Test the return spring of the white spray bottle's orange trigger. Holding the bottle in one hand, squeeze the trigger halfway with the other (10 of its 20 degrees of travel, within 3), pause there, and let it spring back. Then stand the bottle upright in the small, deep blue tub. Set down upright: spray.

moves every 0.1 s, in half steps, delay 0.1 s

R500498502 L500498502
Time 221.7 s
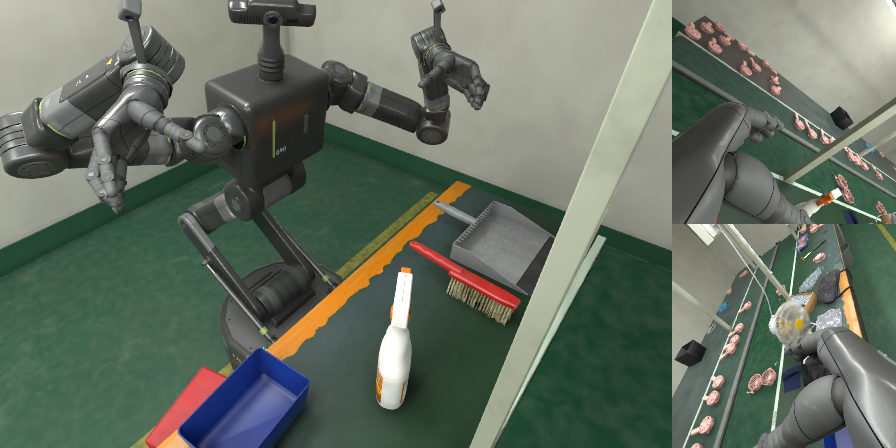C539 R445569364566533432426515435096t515488623i521606624m504606625r487607622l472604602e366590420 L559586465457519412410497543096t515512623i521394624m504394625r487393622l472396602e574647550

R506506500500496500500
R514518496498490502500
R522530494498482504500
R524536492498478504500
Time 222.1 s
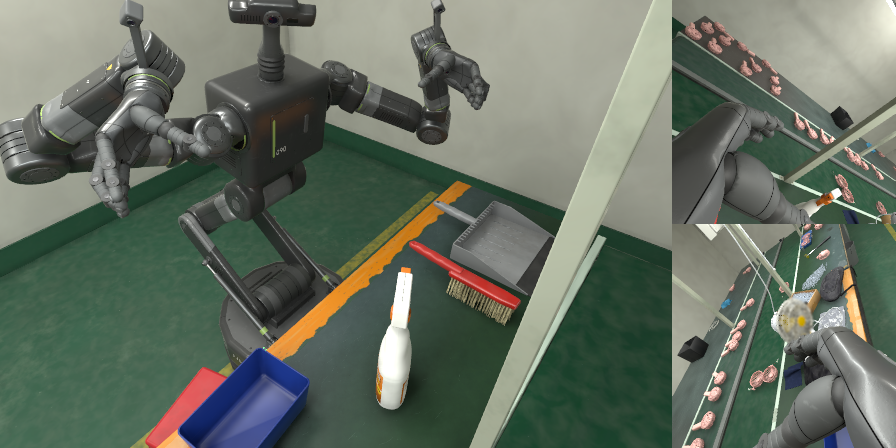C539 R446571363568533435428514432096t515488623i521606624m504606625r487607622l472604602e367593419 L559586466457519412410497543096t515512623i521394624m504394625r487393622l472396602e574647550

R528538492498478504500e513572466
R534542491498476504500e488536502
R540550489496470504500
R544560487496464506500
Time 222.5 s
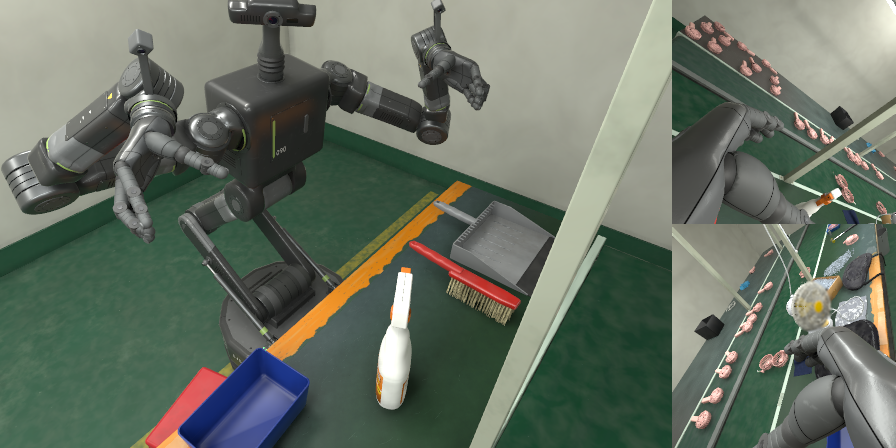C539 R453579361577534446439511421096t515488623i521606624m504606625r487607622l472604602e368605413 L559586465457519412410497543096t515512623i521394624m504394625r487393622l472396602e574647550

R546568485496460506500
R548574483498460506500
R550574483498460506500 L502500502
R552572483496460506500
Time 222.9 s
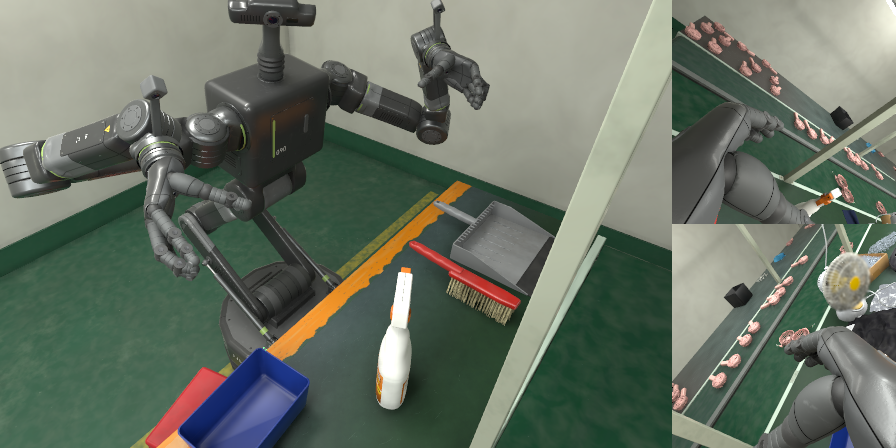C539 R462592359587536466461508408096t515488623i521606624m504606625r487607622l472604602e362603421 L559586465457519412410497543096t515512623i521394624m504394625r487393622l472396602e574647550

R552572481496460506500
R552572481496458506500
R552572481496460508500
R552572481496460508500
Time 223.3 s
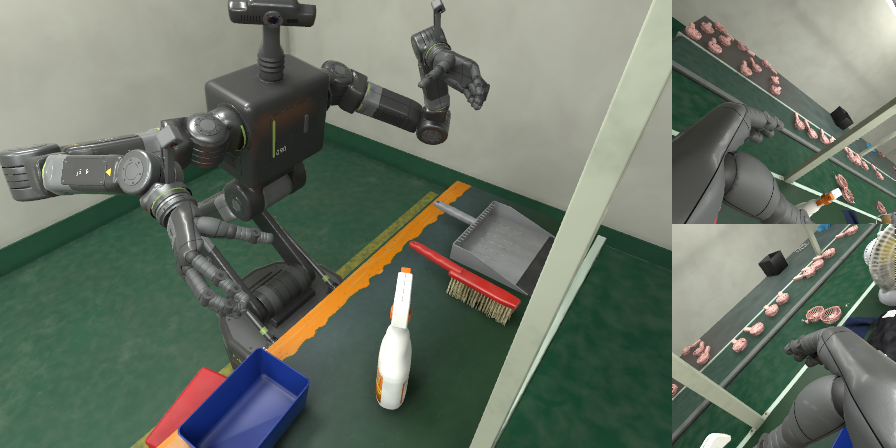C539 R472606356591539489487504401096t515488623i521606624m504606625r487607622l472604602e362604420 L559586466457519412410497543096t515512623i521394624m504394625r487393622l472396602e574647550

R552572481496460508500
R552572481496460506500
R554572481496460506500
R554572481496460506500
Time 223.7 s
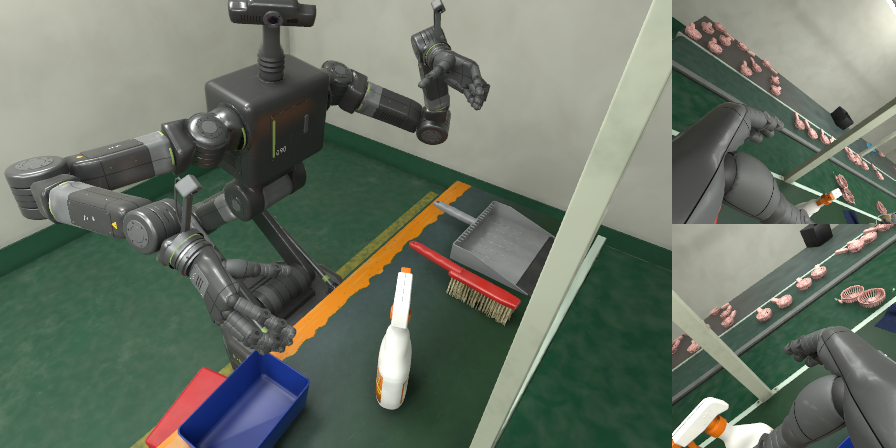C539 R482620353589543512513502401096t515488623i521606624m504606625r487607622l472604602e368607413 L559586465457519412410497543096t515512623i521394624m504394625r487393622l472396602e574647550

R554568481496460506500
R556570483494458506500
R556570485494458508500
R556570485494460508500
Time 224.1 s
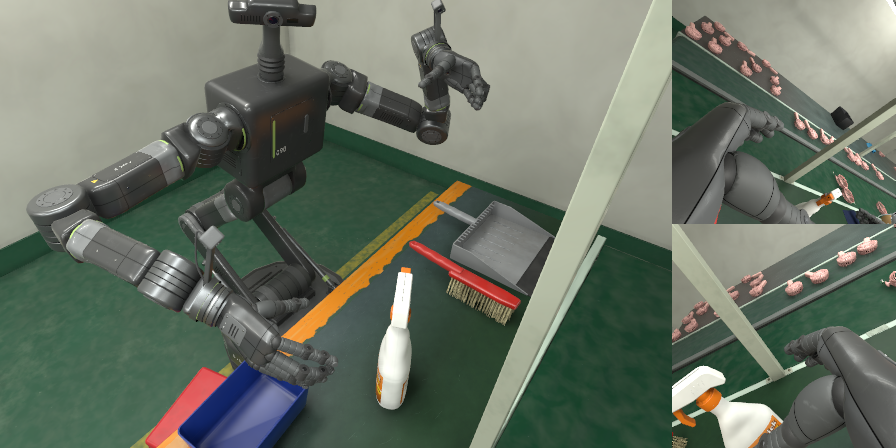C539 R492634350581547534539500408096t515488623i521606624m504606625r487607622l472604602e379618404 L560586465457519412410497543096t515512623i521394624m504394625r487393622l472396602e574647550

R554566485496460506500
R550562487496464504500
R540550491496470504500
R528534496496480504500
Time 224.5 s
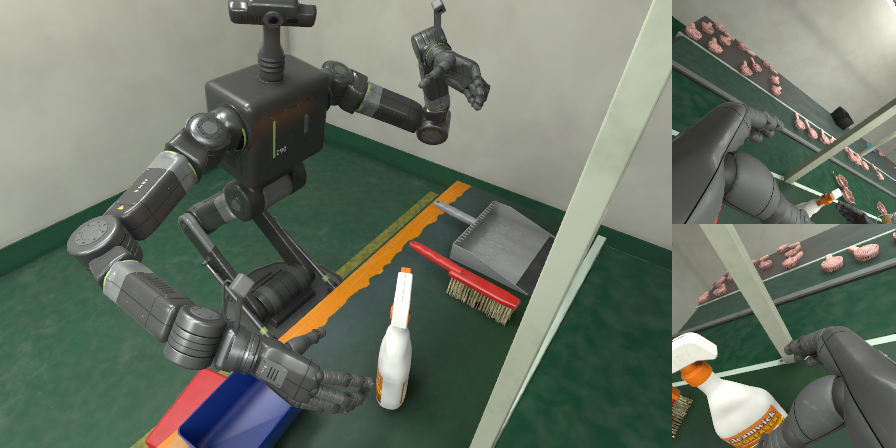C539 R502647347569551552560500420096t515488623i521606624m504606625r487607622l472604602e395630396 L560586465457519412410497543096t515512623i521394624m504394625r487393622l472396602e574647550

R514514500
hold
R500498502
hold
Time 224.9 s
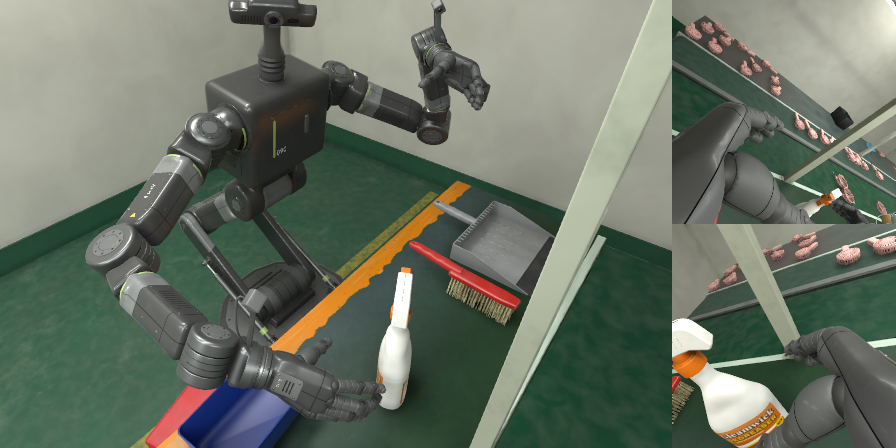C539 R504651347564552556565500424096t515488623i521606624m504606625r487607622l472604602e403634394 L560586465457519412410497543096t515512623i521394624m504394625r487393622l472396602e574647550

hold
hold
L500498502
R498494504
hold
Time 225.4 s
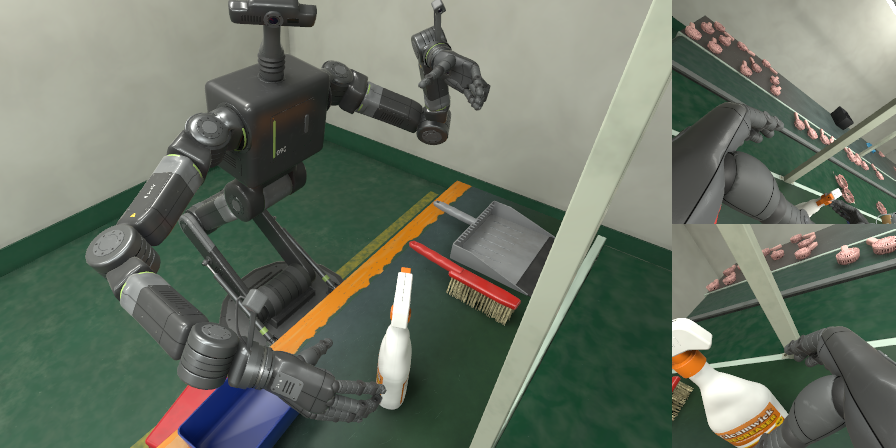C539 R504651347565552556565500424096t515488623i521606624m504606625r487607622l472604602e403634394 L560586465457519412410497543096t515512623i521394624m504394625r487393622l472396602e574647550

R500494502
hold
R500496502
Rt500501500i500499500m500499500r500499500l500499500
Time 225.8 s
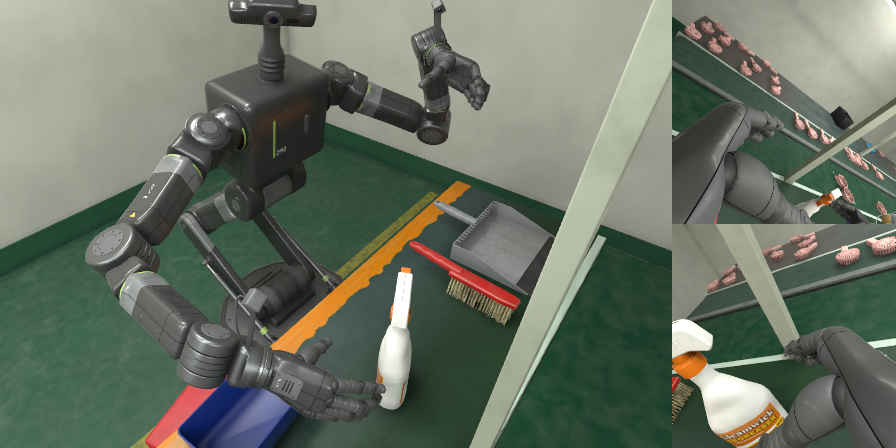C539 R504651347565552556565500424096t515488623i521606624m504606625r487607622l472604602e403634394 L560586465457519412410497543096t515512623i521394624m504394625r487393622l472396602e574647550

R510504508500494500500t500502500r500496500l500497502
R526512514500488500500t500514503i500493502m500496500r500496500
R550526525500478500500t500503501i500497501m500496500e558516491
R565538533500472500500
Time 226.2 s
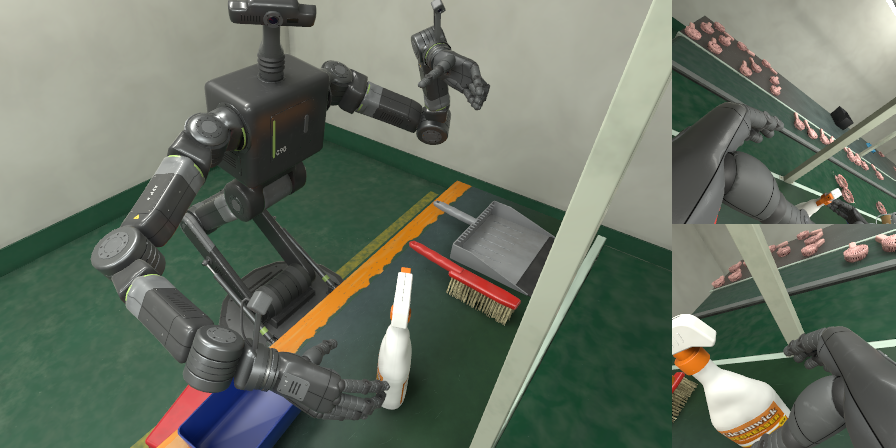C539 R507652348562552559569500427093t515495625i521602625m504604625r488603622l472602604e405635394 L559586465457519412410497543096t515512623i521394624m504394625r487393622l472396602e574647550

R571542543500466500500
R565544547498466500500
R553538549498470500500t500499500
R543534547498472500500
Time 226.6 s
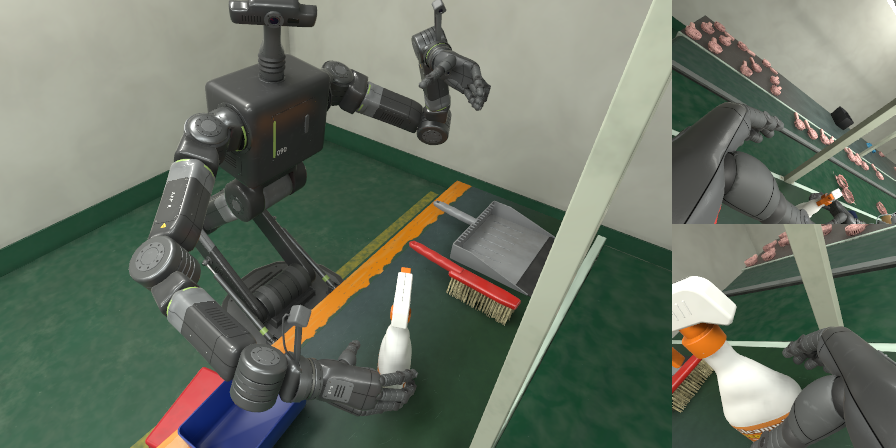C539 R519661356548552571583500444094t515492624i521601625m504602625r488602622l472601604e421639392 L560586465457519412410497543096t515512623i521394624m504394625r487393622l472396602e574647550

R533526541500478500500
R526520532500482500500
R514512520500490500500
hold
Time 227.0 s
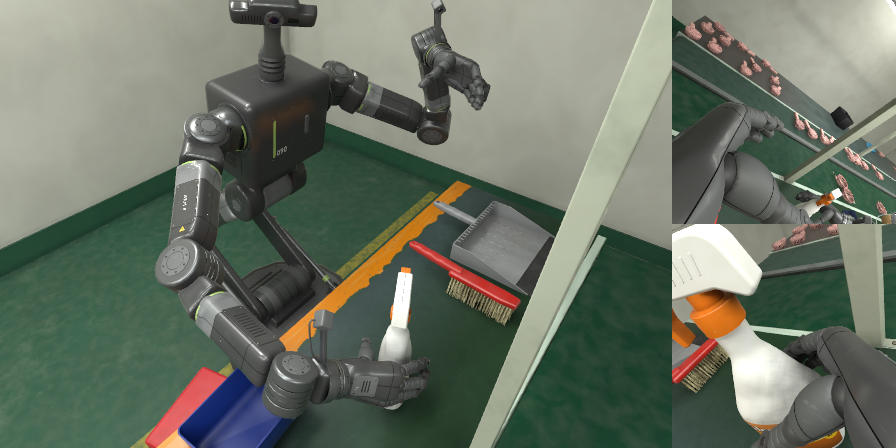C539 R525666363538552577590500456095t515492624i521601625m504602625r488602622l472601604e431642393 L560586465457519412410497543096t515512623i521394624m504394625r487393622l472396602e574647550

hold
R498498502
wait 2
Rt500501500i500499500m500499500r500499500l500499500
Rt500505500i500495500m500495500r500495500l500496502
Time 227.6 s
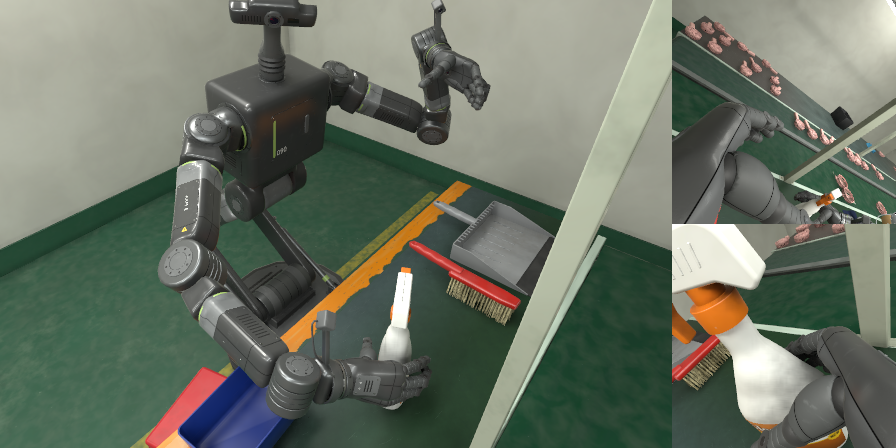C539 R525667364537552577590500457095t515492624i521601625m504602625r488602622l472601604e432642393 L560586465457519412410497543096t515512623i521394624m504394625r487393622l472396602e574647550

Rl500498501
Rt500504500i500496500m500495500r500495500l500501500
Rt500504500i500496500m500495500r500495500l500499501
Rt500505500i500496500m500495500r500495500
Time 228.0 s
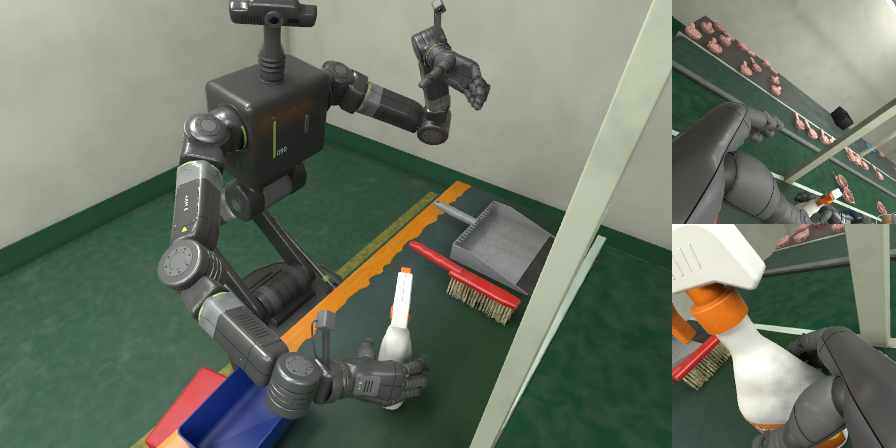C539 R525667364537552577590500457084t515497624i521596626m504596625r488597622l472600605e432642393 L560586465457519412410497543096t515512623i521394624m504394625r487393622l472396602e574647550

Rt500505500i500496500m500495500r500495500l501497502
Rt500504500i500496500m500495500r500495500
Rt500504500i500496500m500495500r500495500l500497501
Rt500504500i500496500m500495500r500495500l500495502
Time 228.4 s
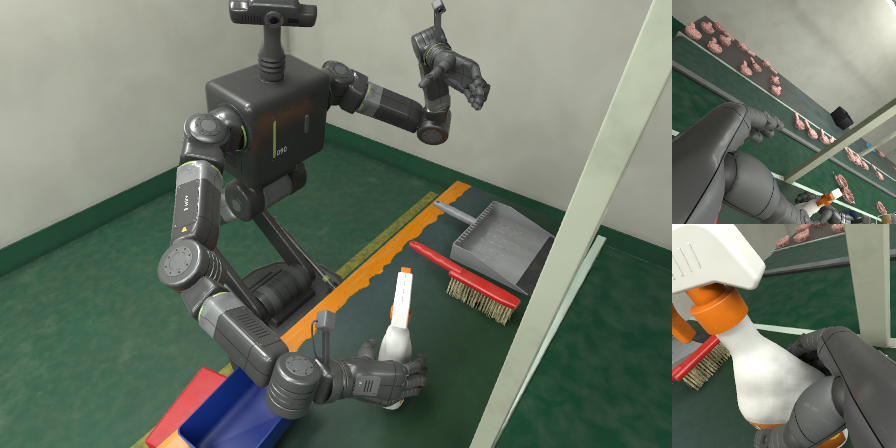C539 R525667364537552577590500457072t515503624i521590626m504590625r488590622l473595607e432642393 L560586465457519412410497543096t515512623i521394624m504394625r487393622l472396602e574647550

Rt500504500i500496500m500495500r500495500l500494502
Rt500504500i500496500m500495500r500495500l500494501
Rt500504500i500496500m500495500r500495500l500496500
Rt500504500i500496500m500495500r500495500l499500499
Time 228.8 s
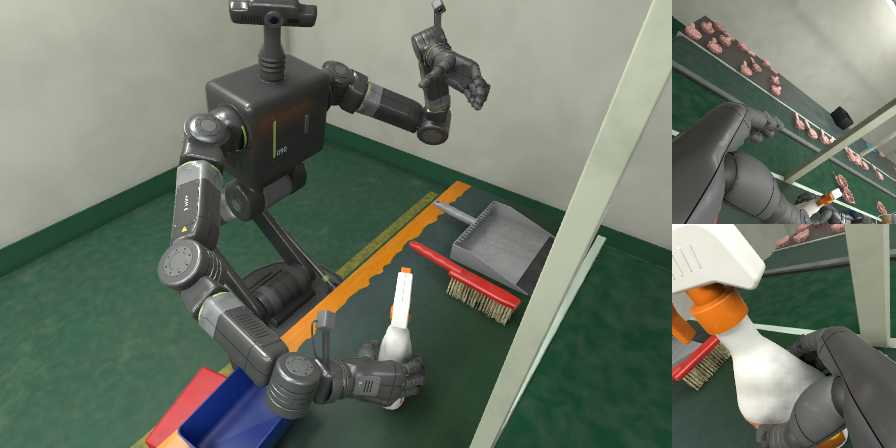C539 R525667364537552577590500457062t515508624i521585626m504584625r488584622l473585610e432642393 L560586465457519412410497543096t515512623i521394624m504394625r487393622l472396602e574647550

Rt500504500i500496500m500495500r499500500l499506498
Rt500504500i500495500m500495500r500501500
Rt500499500i500495500m499500500
Rt500499500i500495500
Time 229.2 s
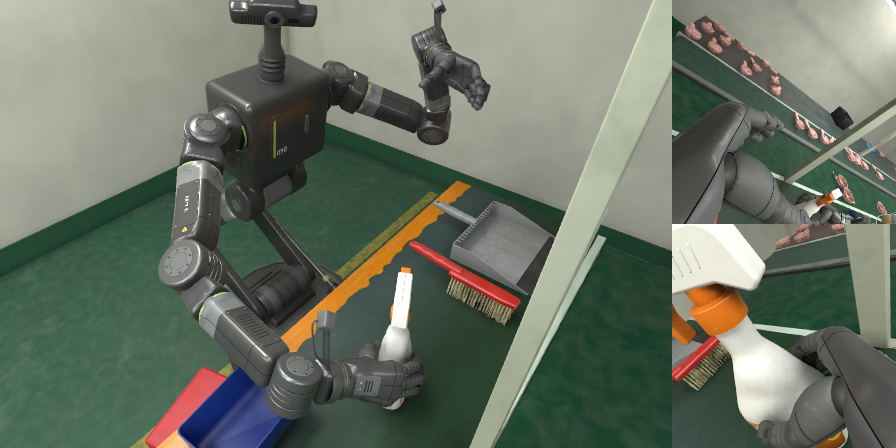C539 R525667364537552577590500457055t515511624i521580626m504581626r487584622l473586610e433642393 L560586465457519412410497543096t515512623i521394624m504394625r487393622l472396602e574647550

Rt500502500i500499500m500499500
Rt501520498i500491499m501494499r500498500
Rt503537492i500482497m501489498r500495500l499503499
Rt504544486i499476494m500486496r500494499l499502500
Rt504542487r500494499
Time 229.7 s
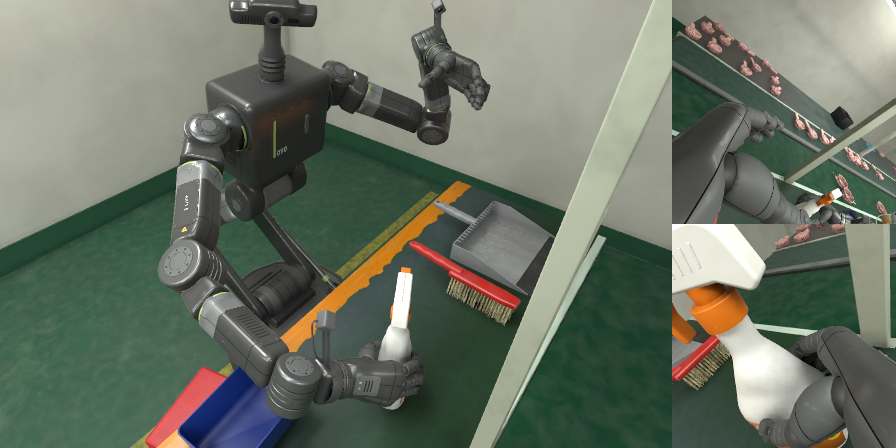C539 R525667364537552577590500457052t515513624i521578626m504581626r488583622l473586610e432642393 L560586465457519412410497543096t515512623i521394624m504394625r487393622l472396602e574647550

Rt504543486i499474493m500483496r500493499
hold
Rl500499500
Ri499475494
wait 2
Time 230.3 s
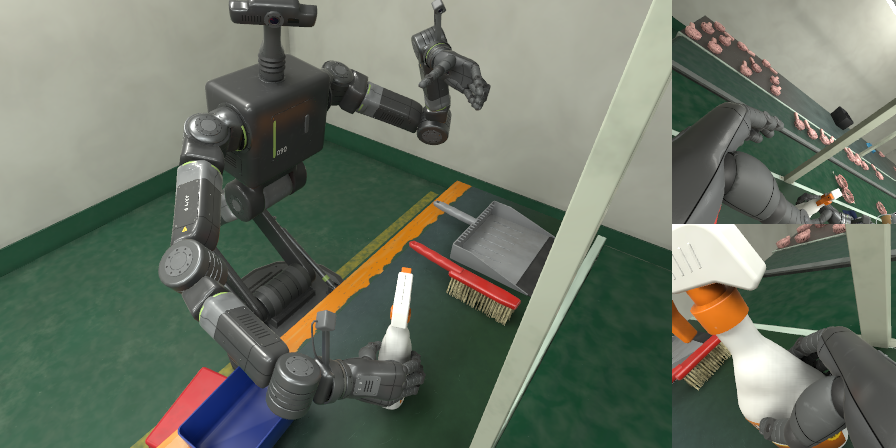C539 R525667364537552577590500457050t515514625i521578625m504580625r487583621l473587610e433642393 L560586465457519412410497543096t515512623i521394624m504394625r487393622l472396602e574647550

Li499500500m500510500r500504501
Li497500500m500534493r500524499l501512505
Li495500500m501555471r501558481l505543504
Li495500500m502549457r502560455l507563481
Lm502527461r502539451l505550456
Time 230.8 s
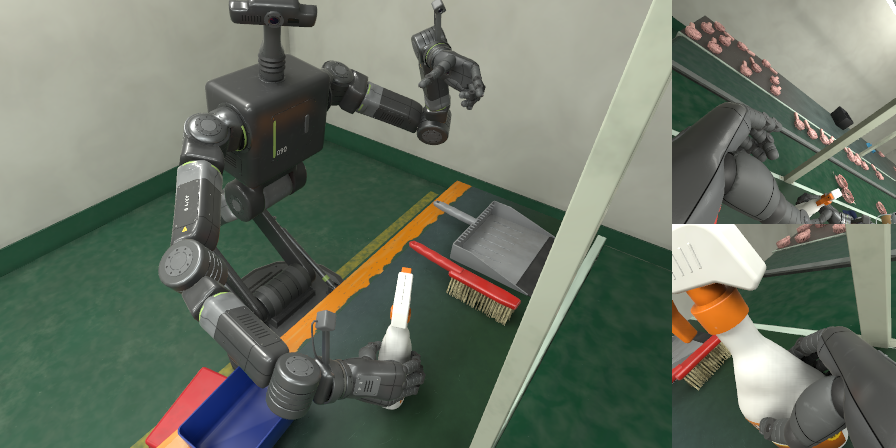C539 R525667364537552577590500457050t515514625i521578625m504580625r487583621l473587610e433642393 L560586465457519412410497543079t515512623i517395624m505441608r487437613l475425609e574647550

Lm501508479r502512467l503523458
Lm500502493r501501488
Lm500501495l500499491
Lr500500498l500499496
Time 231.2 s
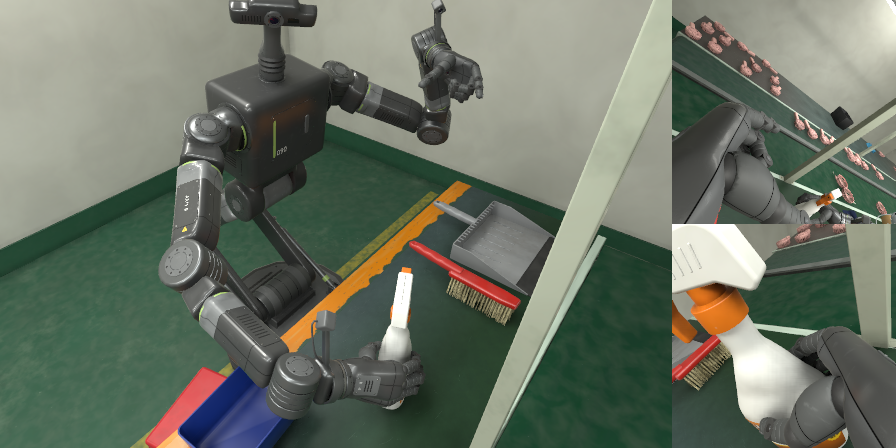C539 R525667364537552577590500457050t515514625i521578625m504580625r487583621l473587610e433642393 L560586465457519412410497543072t515512623i515395624m506456578r490461570l479462564e574647550

Lr500499496l500499497
hold
R500496502 L498498502r500500498
R500482502 L488500490500504496500r500500499
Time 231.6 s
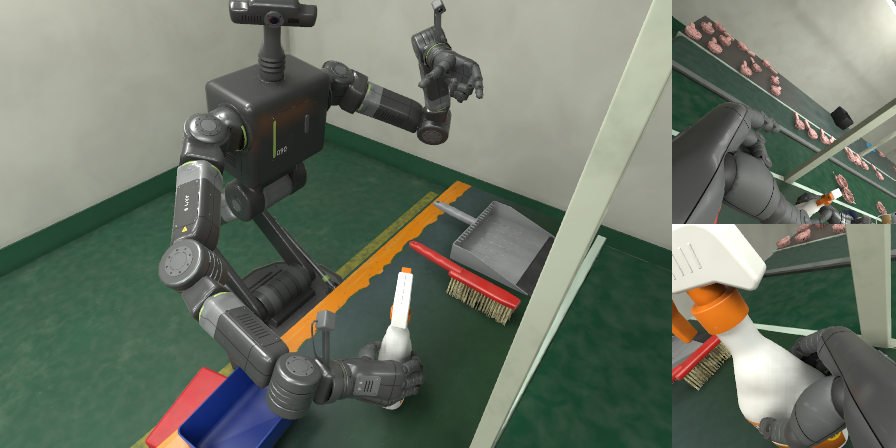C539 R525667364537552577590500457050t515514625i521578625m504580625r487583621l473587610e433642393 L560586465457519412410497543072t515512623i515395624m506457575r490460567l479461560e574647550

R500464502 L476504476500510492500
R500434502 L459510455502516486500
R498408504e490460486 L445512441504522480500
R490396516500494500500r501494500l500499500 L433514431504526478500
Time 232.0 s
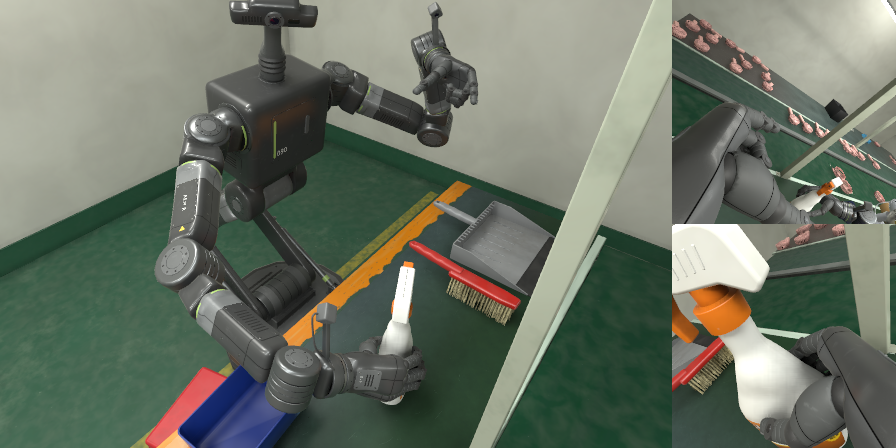C539 R525660364537552577590500457050t514514625i520578625m503580625r487582621l473587610e432640393 L555587459452523415413502549072t515512623i515395624m506457575r490460566l479461560e574647547

R480402530500486500500 L429516425504528476500
R467422553500474500500 L427518421502528476500e485498430
R455452571500464500500 L427518421502528474500e481494428
R447474583500458500500 L425518421504528474500e479490428
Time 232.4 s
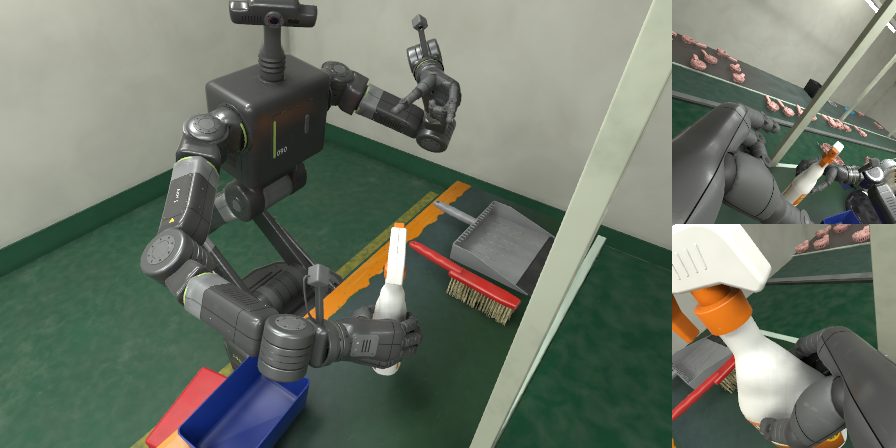C539 R521645370528552580594500467050t514514625i520578625m503580625r487582622l473586610e428633391 L541591445442533426425513564072t515512623i515395624m506457575r490460566l479461560e573645536

R445484585500458498500 L425516421504528474500e479482432
R445486587500458498500 L425518421504528476500e479480432
R445488587500458500500 L427518423504528476500
R447490585500458500500 L429516425504528476500e489456448
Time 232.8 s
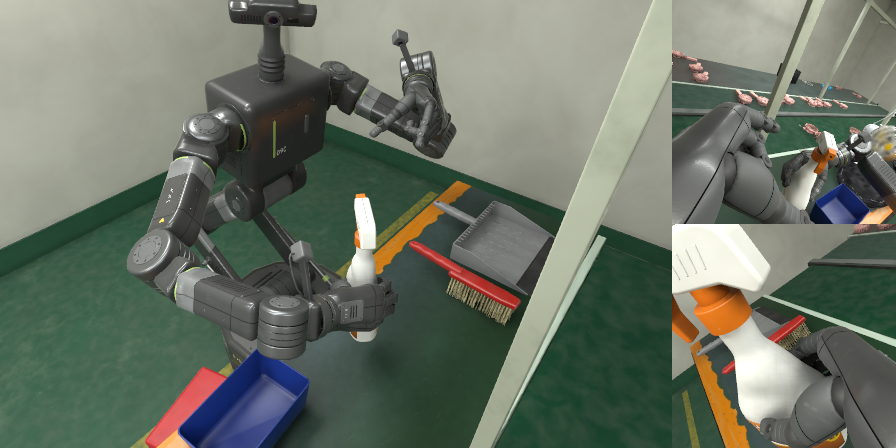C539 R510643386506552585600500493050t514514625i520577625m503580625r487582622l473586610e422634391 L526595429436546438441522578072t515512623i515395624m506457575r490460566l479461560e569642522

R451490581500460500500 L433514429502526478500e501432464
R459490569500466500500 L447510443502520482500e506430478
R467490553500474500500 L461508457502514486500e504440484
R482492532 L478502478500508492500e500464488
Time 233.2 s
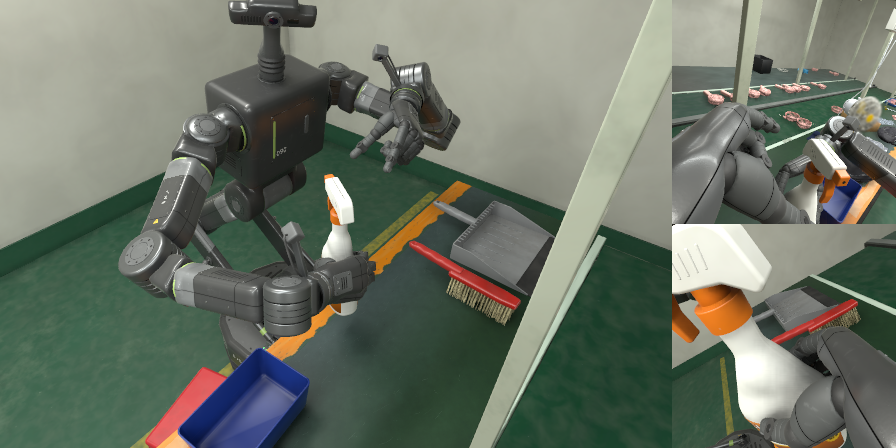C539 R500642400486553584599500517050t514514625i520577625m503580625r487582622l473586610e418635391 L515599417434556450458527586072t515512623i515395624m506457575r490460566l479461560e568632514

L490500492
hold
L502498504500500500500
hold
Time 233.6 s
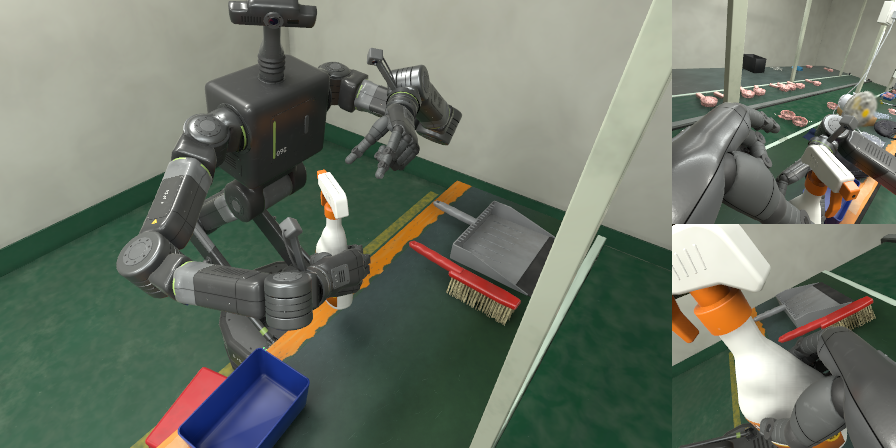C539 R498642402482553583598500521050t514514625i520577625m503580625r487582622l473586610e417635391 L513600414434558452460528588072t515512623i515395624m506457575r490460566l479461560e568627513

hold
L500496504
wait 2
R500494504 L500494506
L500494508
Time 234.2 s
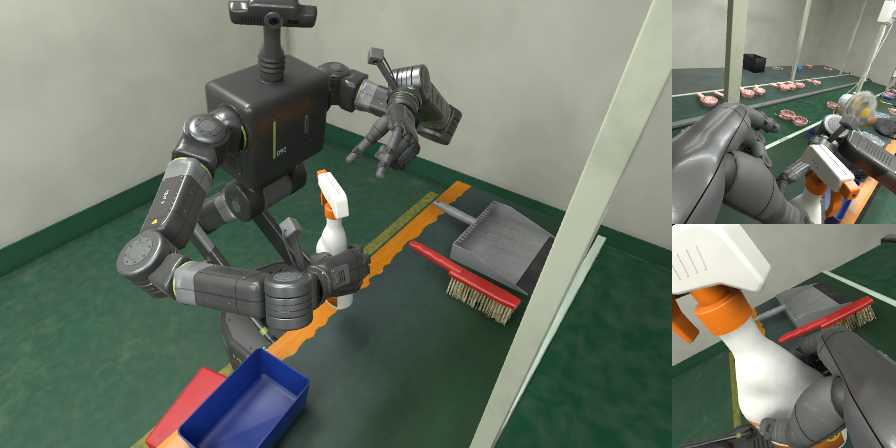C539 R498642402482552583598500521050t514514625i520577625m503580625r487582622l473586610e417635391 L513599414434558452461528588072t515512623i515395624m506457575r490460566l479461560e568627513

hold
hold
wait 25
L492504496
L484514488500502502500
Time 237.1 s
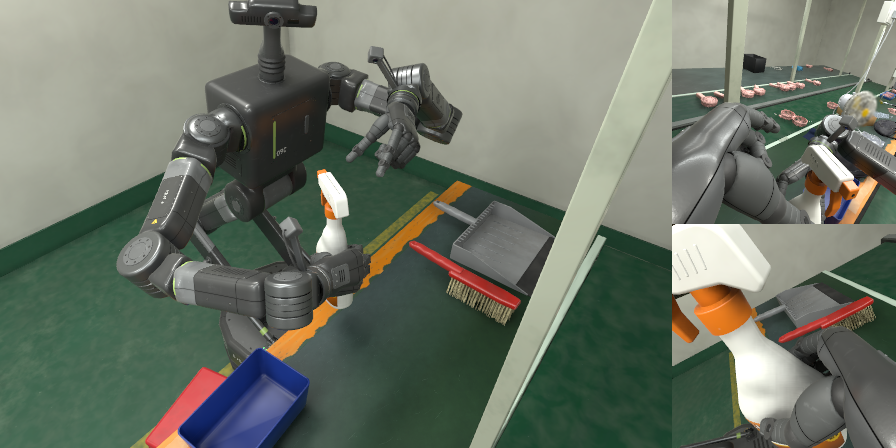C539 R498642403482552583598500521050t514514625i520577625m503580625r487582622l473586610e417635391 L513599415434558452461528588072t515512623i515395624m506457575r490460566l479461560e568627513

L472526478502502502500
L464532471502502502500
L458532471502502500500
L460532473
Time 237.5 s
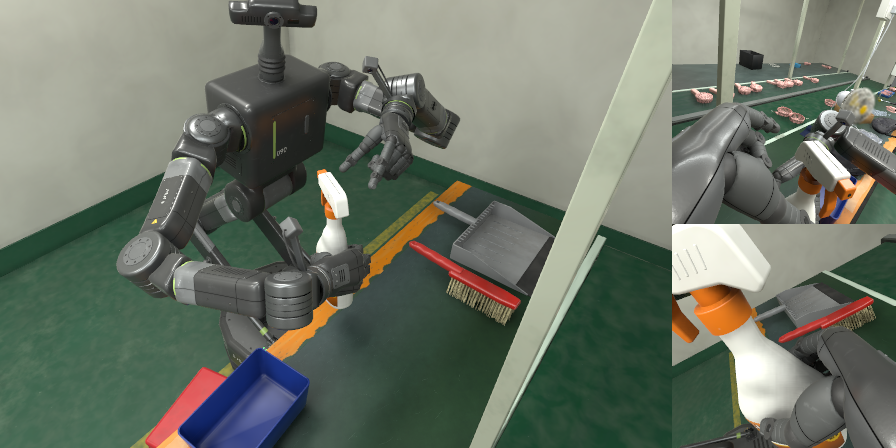C539 R498642403482552583598500521050t514514625i520577625m503580625r487582622l473586610e417635391 L509604411433558453461526588072t515512623i515395624m506457575r490460566l479461560e566629510

L466528479
R500494504 L470526484
L476518488
L480512492
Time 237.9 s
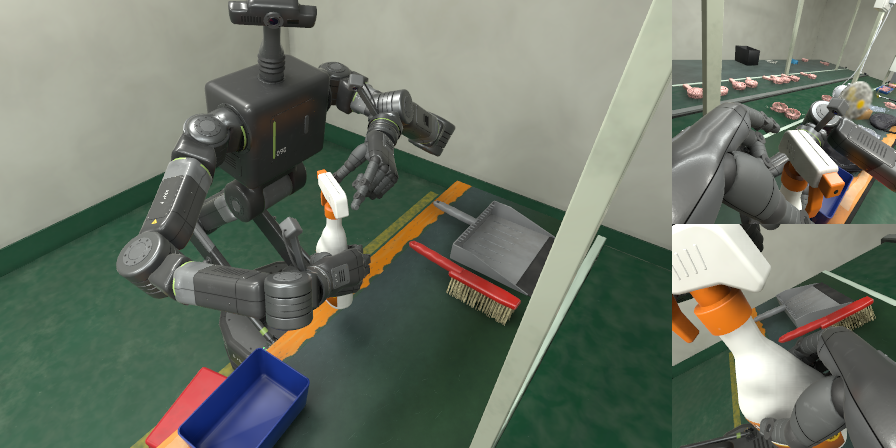C539 R498642403482552583598500521050t514514625i520577625m503580625r487582622l473586610e417635391 L502610406433558454462526589072t515512623i515395624m506457575r490460566l479461560e562631506

L488504498
L496500502
hold
hold
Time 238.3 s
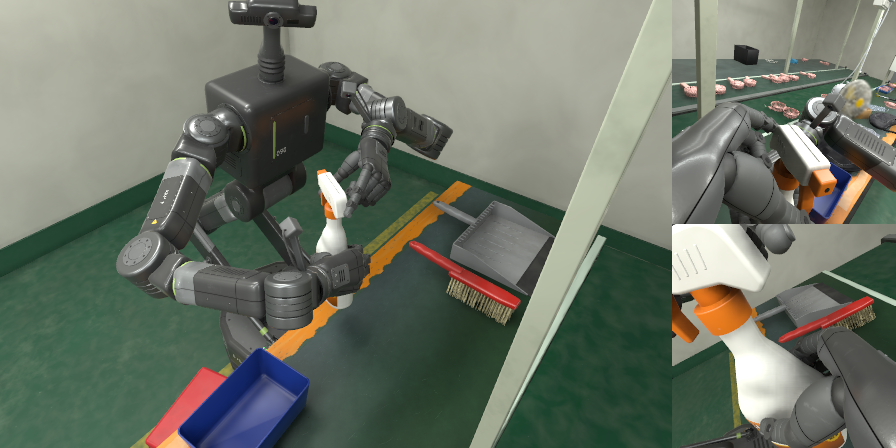C539 R498642403482552583598500521050t514514625i520577625m503580625r487582622l473586610e417635391 L499612404433558454462526589072t515512623i515395624m506457575r490460566l479461560e561632504

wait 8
Rt505544485m501485497r501493499l500499500
hold
hold
hold
hold
Lt500498501i500508502
Lt500495502i500510502
Li500509501
Lt500495501i500506500
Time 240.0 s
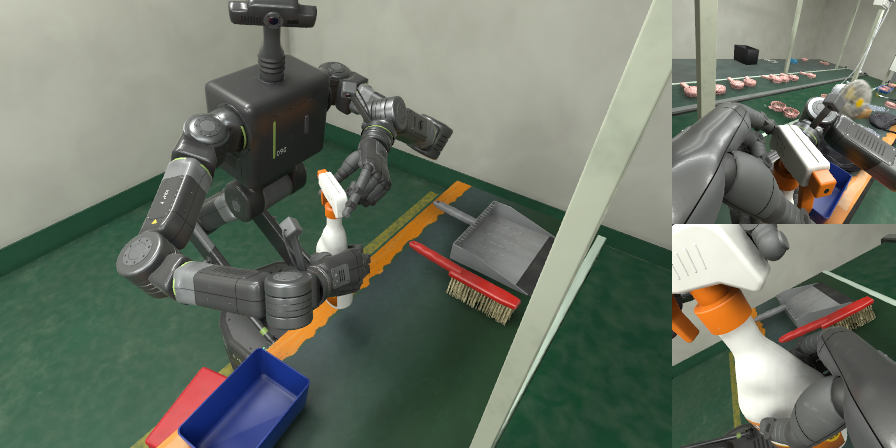C539 R498642403482552583598500521050t515514625i520577625m503580626r487582622l473585610e417635391 L499612404433558454462526589067t515510624i515401625m506457575r490460566l479461560e561632504

Lt500495500i500498500
Lt500495500i500497500
Lt500496500
Lt499498501i500507501
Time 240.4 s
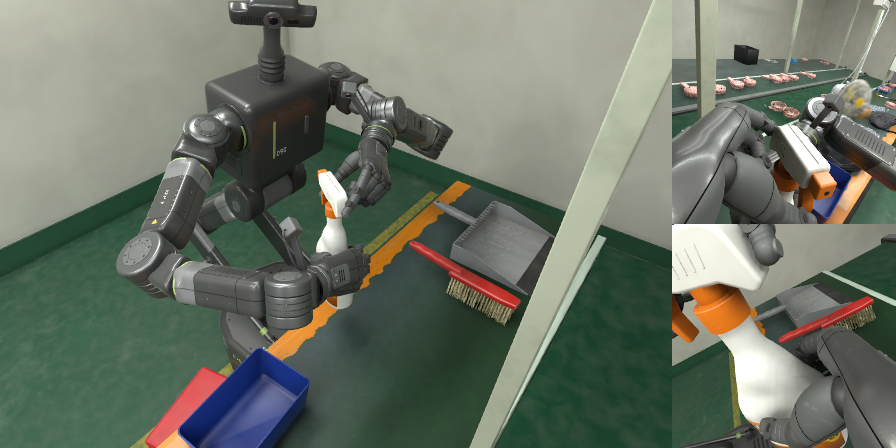C539 R498642403482553583598500521050t515514625i520577625m503580626r487582622l473585610e417635391 L499612404433558454462526589060t515504624i515402625m506457575r490460566l479461560e561632504

Lt499492502i500515502m500500497r500500498l500500498
R500494502500498500500 Lt500484502i501520502r500500497l501500497
Lt501481502i501518501m500500497r500500497
Lt501480502m500500497r500500497l501499497
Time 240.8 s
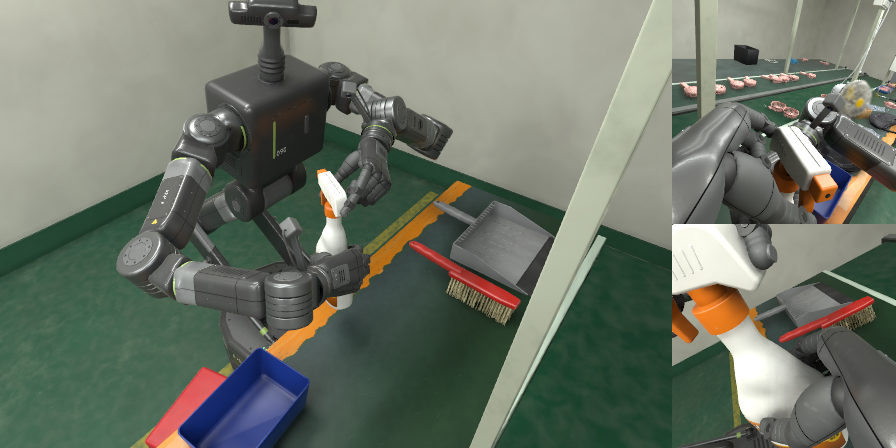C539 R498642403482552583598500521050t515514625i520577625m503580626r487582622l473585610e417635391 L499611404433558454462526589057t515503625i515407626m506457572r490460564l479461558e561632504

Lm500500497r500500497
Lt501484501m500500497r500500497l500500498
Lm500500497r500500497l500500498
hold
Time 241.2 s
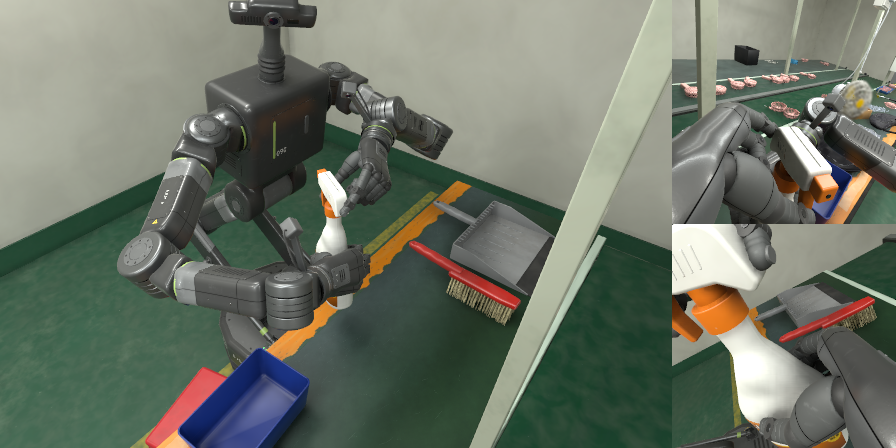C539 R498642403482553583598500521050t515514625i520577625m503580626r487582622l473585610e417635391 L499612404433558454462526589053t515500626i515408626m506457568r490460561l479460555e561633504

Li500516501m500500497r500499497l500499498
hold
L498498504m500500497l500499498
Lm500499498r499499498
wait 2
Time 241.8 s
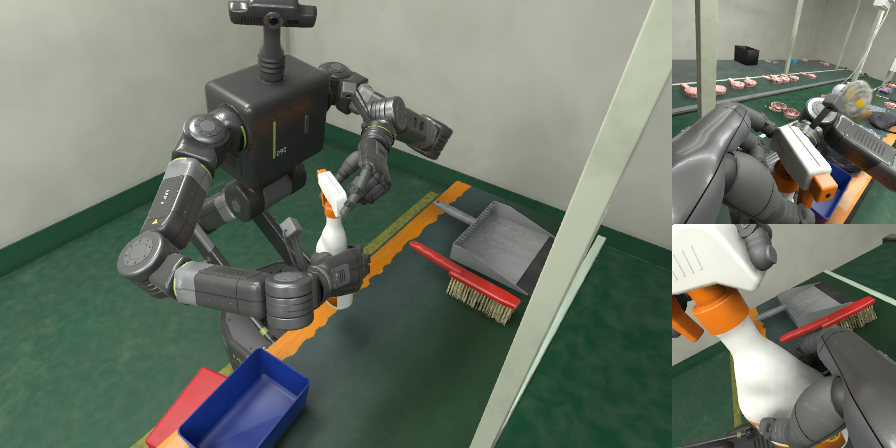C539 R498642403482552583598500521050t515514625i520577625m503580626r487582622l473585610e417635391 L499612404433558454462526589054t515500625i515407626m506456564r490459557l478459552e561633504

Lt502484501i501518501m500499499r500498499l500499499
Lt502483501i501519501
hold
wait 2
Lt502482501i500520500
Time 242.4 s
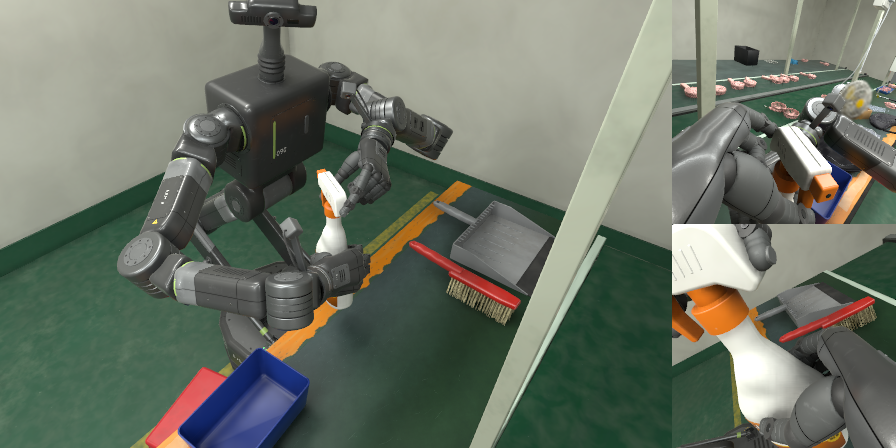C539 R498642403482552583598500521050t515514625i520577625m503580626r487582622l473585610e417635391 L499612404433558454462526589054t515500625i515408626m506455563r490457556l478458551e561633504

hold
hold
hold
hold
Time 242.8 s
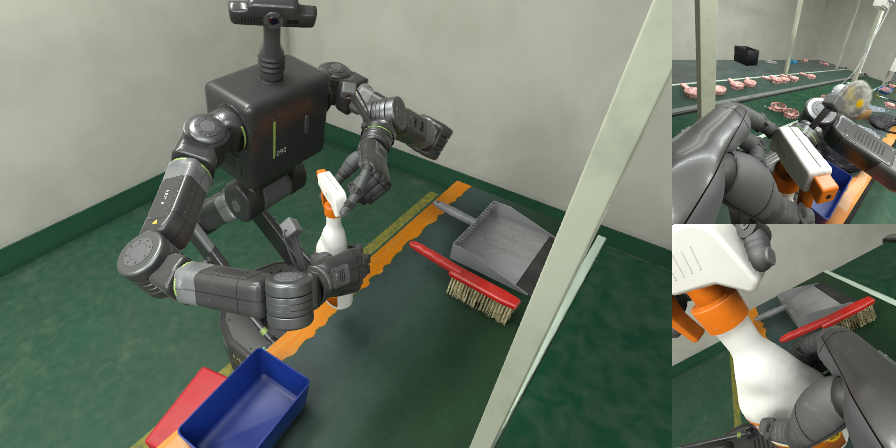C539 R498642403482552583598500521050t515514625i520577625m503580626r487582622l473585610e417635391 L499612404433558454462526589053t515500626i515408626m506455563r490457556l478458551e561633504

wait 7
Rt503544485l500499500
hold
hold
hold
